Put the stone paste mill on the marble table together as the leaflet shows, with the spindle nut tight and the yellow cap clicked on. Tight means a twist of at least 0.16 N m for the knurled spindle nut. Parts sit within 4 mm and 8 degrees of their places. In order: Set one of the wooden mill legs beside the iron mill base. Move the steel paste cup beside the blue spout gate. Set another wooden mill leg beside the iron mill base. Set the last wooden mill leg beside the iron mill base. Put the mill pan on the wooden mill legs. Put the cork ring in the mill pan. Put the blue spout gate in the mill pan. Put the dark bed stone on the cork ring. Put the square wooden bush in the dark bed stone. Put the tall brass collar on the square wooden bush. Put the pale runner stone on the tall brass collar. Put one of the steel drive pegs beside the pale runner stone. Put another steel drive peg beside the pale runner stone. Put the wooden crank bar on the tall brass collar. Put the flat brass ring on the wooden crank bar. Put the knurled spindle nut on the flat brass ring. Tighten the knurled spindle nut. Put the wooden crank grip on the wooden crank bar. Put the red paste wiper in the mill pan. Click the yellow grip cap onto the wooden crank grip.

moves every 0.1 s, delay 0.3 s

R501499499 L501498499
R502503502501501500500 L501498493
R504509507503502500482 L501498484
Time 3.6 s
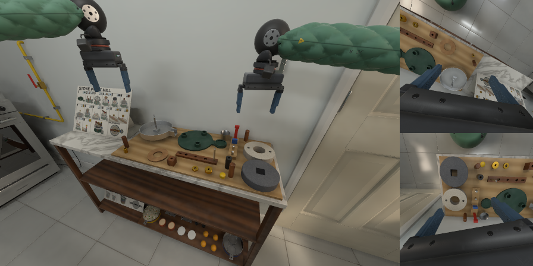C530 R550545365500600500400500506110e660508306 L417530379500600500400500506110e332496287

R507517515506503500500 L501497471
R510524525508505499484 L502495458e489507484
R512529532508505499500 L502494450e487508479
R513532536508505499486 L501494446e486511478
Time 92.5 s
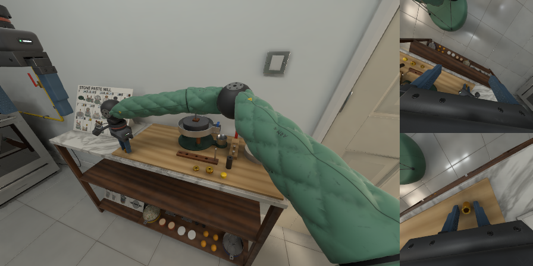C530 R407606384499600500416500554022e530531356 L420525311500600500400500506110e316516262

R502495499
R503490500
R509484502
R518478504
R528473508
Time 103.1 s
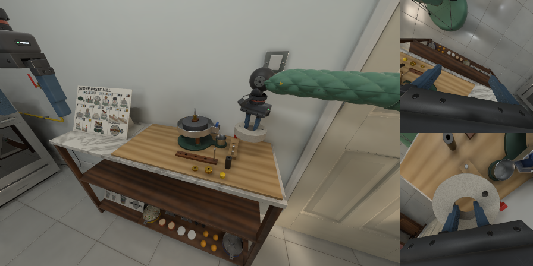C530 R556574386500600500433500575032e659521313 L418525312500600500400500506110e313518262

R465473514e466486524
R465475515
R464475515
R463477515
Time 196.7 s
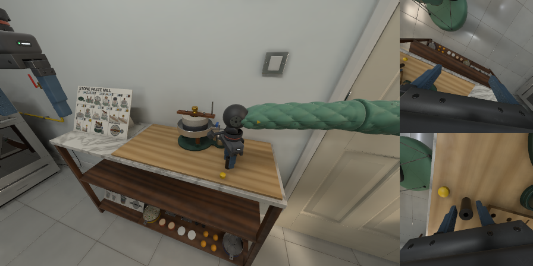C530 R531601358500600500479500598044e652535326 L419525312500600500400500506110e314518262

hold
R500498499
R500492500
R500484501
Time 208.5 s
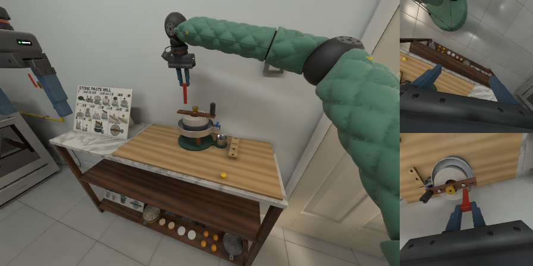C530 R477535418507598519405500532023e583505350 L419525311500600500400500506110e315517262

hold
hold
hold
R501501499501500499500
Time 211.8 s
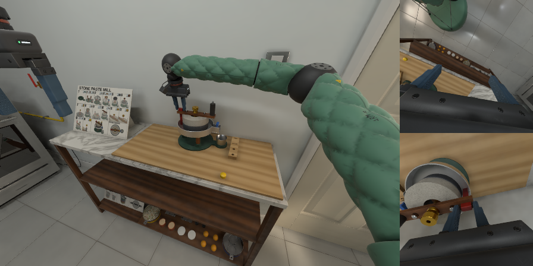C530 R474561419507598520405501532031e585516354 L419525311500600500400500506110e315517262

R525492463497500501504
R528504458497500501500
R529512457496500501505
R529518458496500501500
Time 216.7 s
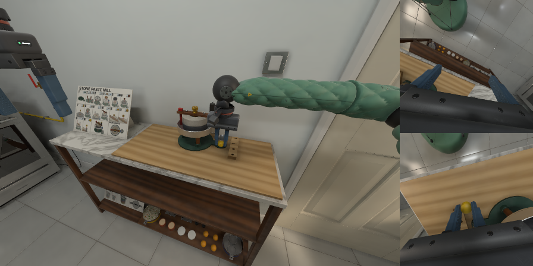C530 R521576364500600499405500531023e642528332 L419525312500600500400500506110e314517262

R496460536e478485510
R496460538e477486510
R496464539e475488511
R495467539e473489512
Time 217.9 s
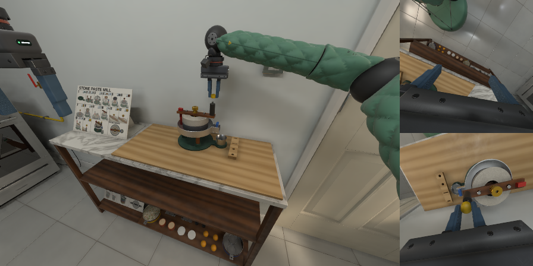C530 R515543405500600500405501531023e621514341 L419525311500600500400500506110e314517262

hold
R501501499
R500503499500500501500
R500504499
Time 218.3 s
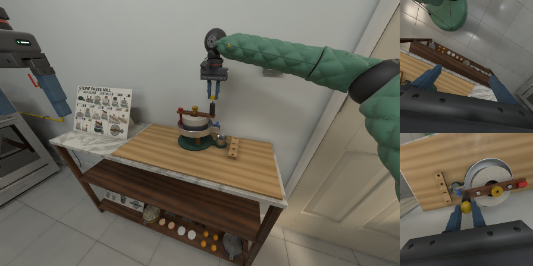C530 R514544406500600500405500531023e620515342 L419525311500600500400500506110e314517262

R501504499
R501504499
R501504498
R501505498
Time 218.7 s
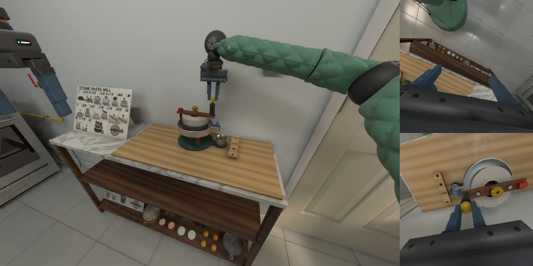C530 R514547406500600500405500531023e621516342 L419525311500600500400500506110e314517262

R501506499
R501504499
R501504499
R501505499
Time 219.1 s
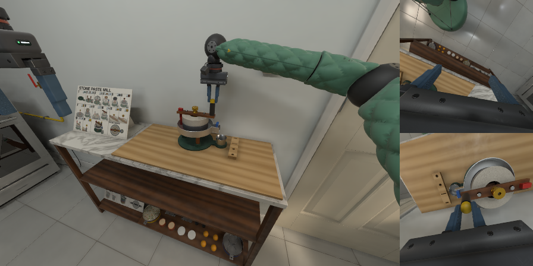C530 R514549406500600500405500531023e621517342 L419525311500600500400500506110e314517262

hold
hold
R500499499
R500495499
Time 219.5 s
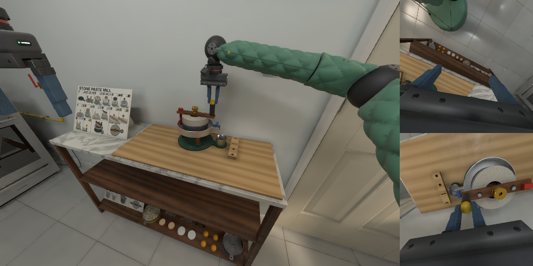C530 R514550406500600500405500531023e621518342 L419525312500600500400500506110e314517262

R500494499
R501495498
hold
hold
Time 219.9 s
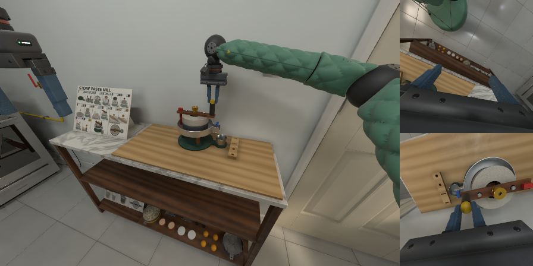C530 R514549406500600499405500531023e621518342 L419525312500600500400500506110e314517262

R501498498500500500500
hold
R501498499
hold
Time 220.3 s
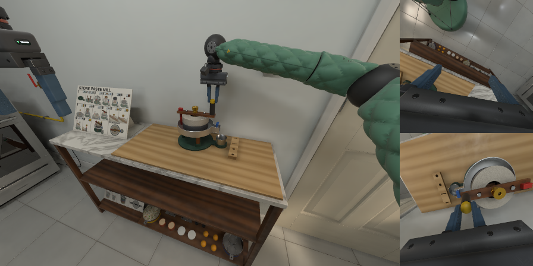C530 R514549405500600500405500531023e621518342 L419525311500600500400500506110e314517262

R501499499
hold
hold
hold
R501498499500500500513
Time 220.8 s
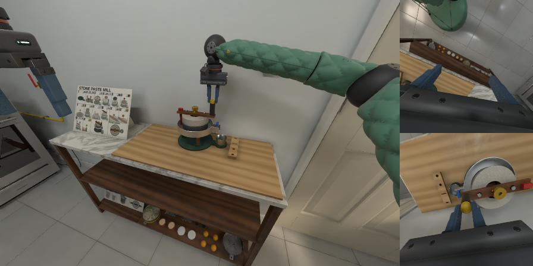C530 R514549406500600500405500531023e621518342 L419525311500600500400500506110e314517262

hold
hold
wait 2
R501494498
R500486498501500501500
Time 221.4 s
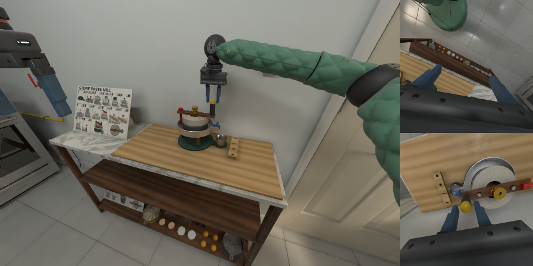C530 R514549406500600499405501531036e621518342 L419525311500600500400500506110e314517262

R499477494
R497471487
R493472477
R490478466
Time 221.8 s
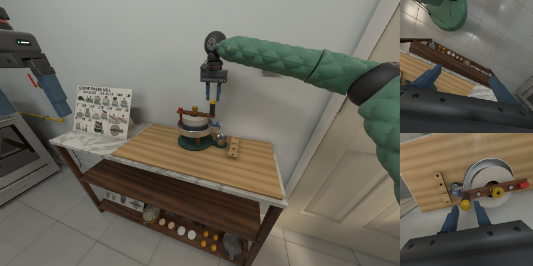C530 R514544405500600500405500531036e621516341 L419525311500600500400500506110e314517262

R489481459e499487495
R488481457e499474489
R487481459e497470488
R488482461e496479492
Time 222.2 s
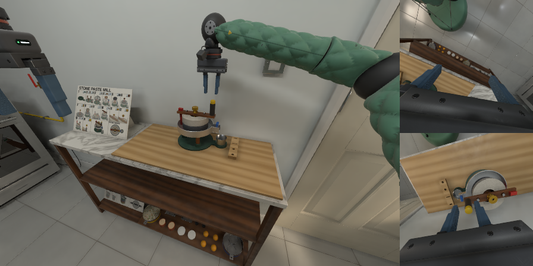C530 R510534391500600501405500531036e621509339 L419525311500600500400500506110e314517262

R491486468e496489496
R494490478e496495499
R497495488e496499502
R500497495
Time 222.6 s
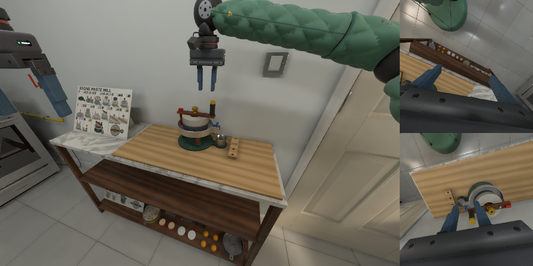C530 R505527375500600501405500531036e621498334 L419525312500600500400500506110e314517262

hold
hold
hold
hold
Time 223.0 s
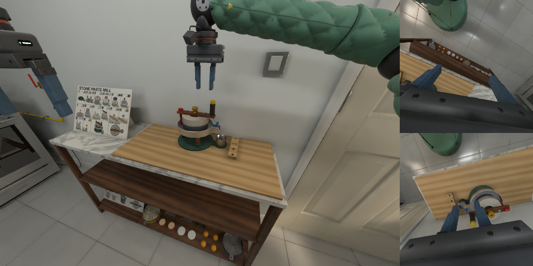C530 R504526373500600500405500531036e621498333 L419525312500600500400500506110e314517262

hold
hold
hold
hold
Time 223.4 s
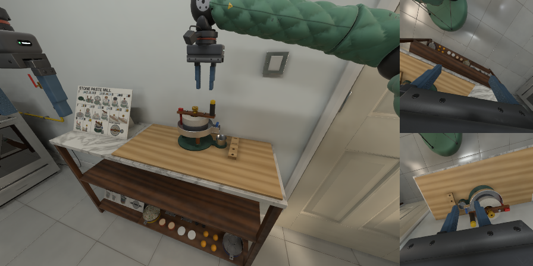C530 R504526373500600500405500531036e621498333 L419525312500600500400500506110e314517262

hold
hold
hold
hold
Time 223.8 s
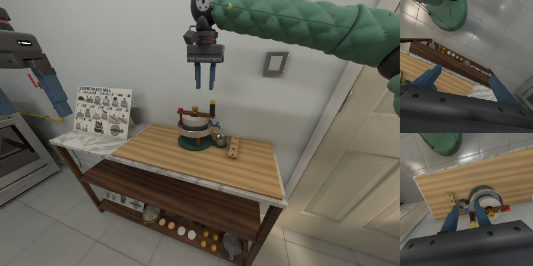C530 R504526373500600500405500531036e621498333 L419525312500600500400500506110e314517262

done
